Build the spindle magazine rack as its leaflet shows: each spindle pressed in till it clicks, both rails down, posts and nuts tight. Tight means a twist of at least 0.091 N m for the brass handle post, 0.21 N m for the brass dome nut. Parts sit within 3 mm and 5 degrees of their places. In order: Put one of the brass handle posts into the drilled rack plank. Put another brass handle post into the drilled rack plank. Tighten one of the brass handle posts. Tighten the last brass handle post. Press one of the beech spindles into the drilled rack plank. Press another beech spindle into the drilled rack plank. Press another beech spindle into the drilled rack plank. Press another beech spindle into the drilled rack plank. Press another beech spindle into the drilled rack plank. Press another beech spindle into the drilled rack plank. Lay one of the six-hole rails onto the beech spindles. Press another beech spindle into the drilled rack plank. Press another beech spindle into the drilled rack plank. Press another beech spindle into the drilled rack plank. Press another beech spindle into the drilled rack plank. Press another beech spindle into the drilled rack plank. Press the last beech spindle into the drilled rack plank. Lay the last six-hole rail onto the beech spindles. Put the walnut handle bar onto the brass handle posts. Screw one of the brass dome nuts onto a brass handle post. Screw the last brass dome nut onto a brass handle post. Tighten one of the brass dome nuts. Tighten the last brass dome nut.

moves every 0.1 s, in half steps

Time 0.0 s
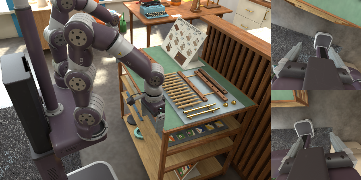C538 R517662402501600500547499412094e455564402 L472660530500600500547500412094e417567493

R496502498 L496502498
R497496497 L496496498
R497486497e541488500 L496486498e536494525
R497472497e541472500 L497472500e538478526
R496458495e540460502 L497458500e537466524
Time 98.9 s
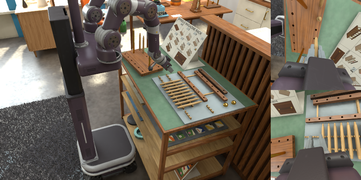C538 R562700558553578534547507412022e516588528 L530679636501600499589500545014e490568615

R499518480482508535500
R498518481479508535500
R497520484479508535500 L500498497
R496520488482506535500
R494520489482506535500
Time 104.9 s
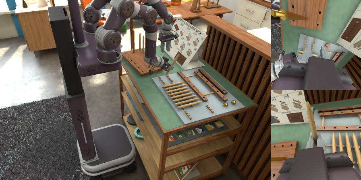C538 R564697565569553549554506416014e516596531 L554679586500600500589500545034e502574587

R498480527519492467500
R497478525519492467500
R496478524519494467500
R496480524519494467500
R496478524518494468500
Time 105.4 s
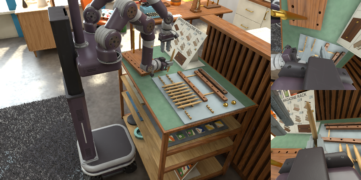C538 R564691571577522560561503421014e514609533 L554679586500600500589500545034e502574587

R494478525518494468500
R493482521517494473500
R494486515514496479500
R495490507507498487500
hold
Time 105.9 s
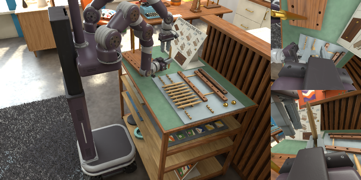C538 R563688575577500564564500423014e513619534 L554679586500600500589500545034e502574587

hold
hold
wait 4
L517500463
L533502430502502499500
L532504425
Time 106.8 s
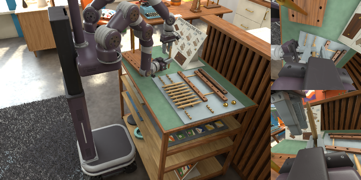C538 R563688575577500564564500423014e513619534 L557680579500600500590500545034e504577583

L523504446
L513500472
L502498490
hold
R498498501 L497498500499500498466
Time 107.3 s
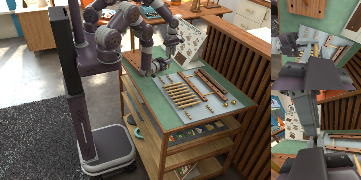C538 R563688575577500564564500423014e513619534 L561680572500600501590500544034e506580578

hold
hold
hold
R497498500501500502520
hold
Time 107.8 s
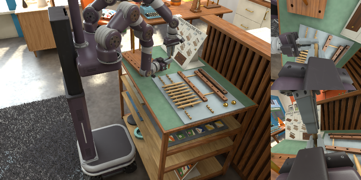C538 R563688575577500564564500423019e513619534 L561680572500600501590500544014e506580579

R498498501500500500500
hold
R495498497
R474498480
R456500464498500501500 L495498504
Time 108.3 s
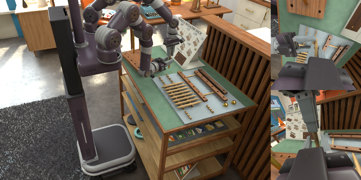C538 R560688573577500564564500423034e512619534 L561680572500600500590499544014e506580579

R467502465496502508500 L484496525
R491506476490504516500 L473492550
R507512479483506524500 L464490573
R511514478480506529500 L458490588
R511514476479508532500 L453492594
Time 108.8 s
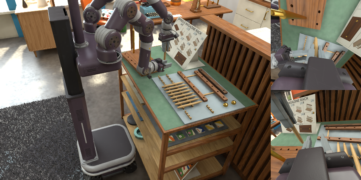C538 R559691566577523559560502420034e513610531 L553679589501600500590499544014e502574587

R510514474479508535500 L451494596
R509514473481508533500 L451496593501500502500
R509512473481508533500 L453498594
R507512474479508535500 L454498593
R507512474479510535488 L454500593
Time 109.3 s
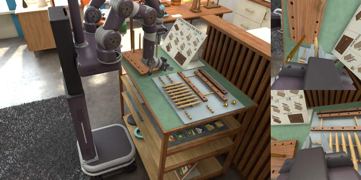C538 R562695559569555547553504416034e516595529 L541679613501600500590499544014e496569601

R506512472481510533500 L460498581
R506512472482510535500 L467498565501498502500
R506514472482510535500 L480498536
R506514472482510535500
R504516473482508535500
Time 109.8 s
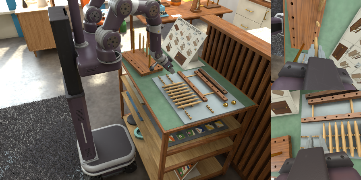C538 R564699552551580530544505410022e518586526 L536679625500600500589500545014e493568608

R503516475482508535500
R501518476482508535500
R500518477482508535500 L497498500
R498520478482508535500
R496522483482508535500e524522504
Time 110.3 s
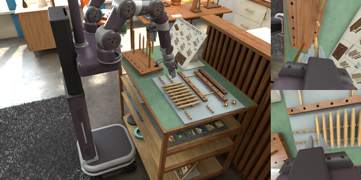C538 R564705547525596513536503407022e524585526 L536679624500600500589500545014e493568608

R496524485483506537500
R493524488485504535500
R494528492487504528500
R492530493489502519500
R495520497495500509500
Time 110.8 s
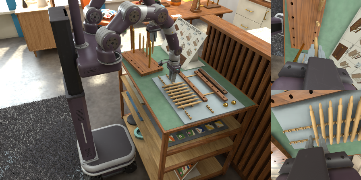C538 R563712544501600501533500406022e530594528 L536679624500600500589500545014e492569608

R497506500498500504500
hold
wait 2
R499498498
R497498497
hold
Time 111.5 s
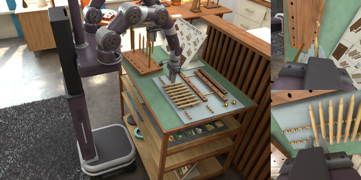C538 R563713544500600500533500406022e531595528 L536679624500600500589500545014e492569608

hold
hold
R496522498 L489518506
R496544498499500498500 L482538512
R497546500 L483552511
R500532500 L489550506
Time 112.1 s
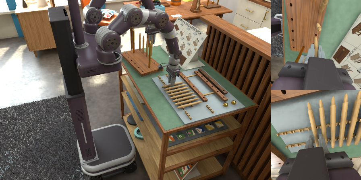C538 R563719544500600500533500405022e532601529 L534685626500600500589500545014e494573610

R499524498 L494546502
R499518498 L497536500
R497510500 L499532498
R497502500500500500478 L497528497
L497524500
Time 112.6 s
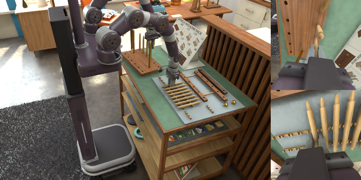C538 R563724544500600500533500406014e532605529 L533696627500600500589500545014e497580612

L499518498
L499514498
L499516498
L499518498
hold
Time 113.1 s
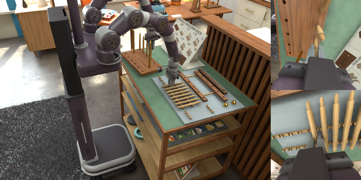C538 R562724544500600500533500406014e532605529 L533697627500600501589500545014e498582612

hold
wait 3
R501500502
R503500503
hold
hold
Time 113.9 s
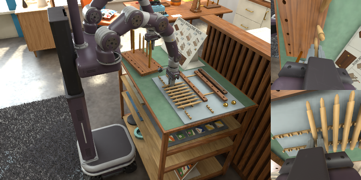C538 R563724544500600500533500405014e532606529 L533697627500600501589500545014e498582612

hold
R501470502502500499500 L499508498500500500520
R501446502502500496500 L501498494
R504444502506498485500 L510488474
R503456503513498474500 L521470450
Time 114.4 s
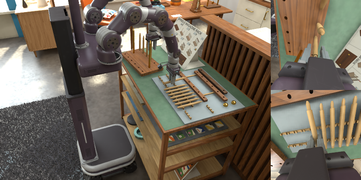C538 R564715545508600503533500406014e530597528 L536696624499600501589500545034e498581611

R504464505515496467500 L531454429
R503466507517494466500e459476484 L536440420e511460450
R503468513518494468500 L539434417499500498500e508458450
R504468517517494466500 L542438418
R502472522517494466500 L545456412
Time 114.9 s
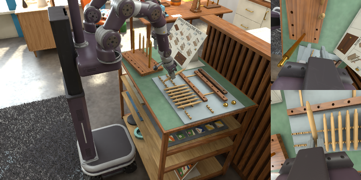C538 R565707548536591519539503408014e521590525 L545682603500600501589499545034e499572598

R503472523517492466500 L547472408
R500474526517492466500 L542486415
R500476526517492466500 L532494431
R500478528517492466500 L519498459
R498478532518490468500
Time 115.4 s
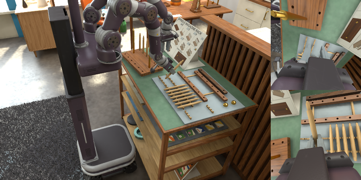C538 R566700555559573535546504412014e516590526 L554679586500600501589500545034e503574587

R496480534518490468500
R495480532518490468500 L498498501
R495482532519492467500
R497482531519492467500
R497480531519492467500
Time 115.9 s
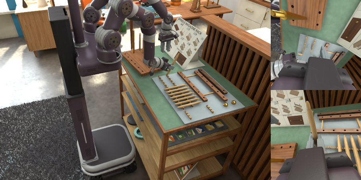C538 R565695564573547550555504416014e513599528 L554679586500600500589500545034e503574587

R494480531518492468500
R492480532518492468500
R492480532521492468500
R493478529521492468500
R493480529521492468500
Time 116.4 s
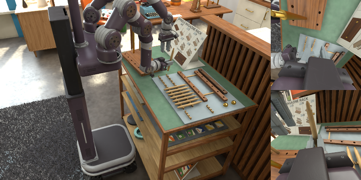C538 R564690572578515560561501421014e510612531 L554679586500600500589500545034e503574587

R492482525519492472500
R492484519514494479500
R494490512508498488500
R497496503503500495500
hold
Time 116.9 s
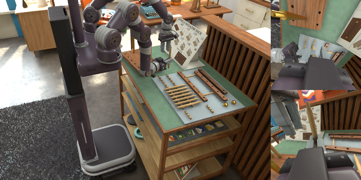C538 R563688575577500563563500423014e509620532 L554679586500600500589500545034e503574587

hold
hold
hold
R498498501 L514500463500502500500
L531502429
L534502424
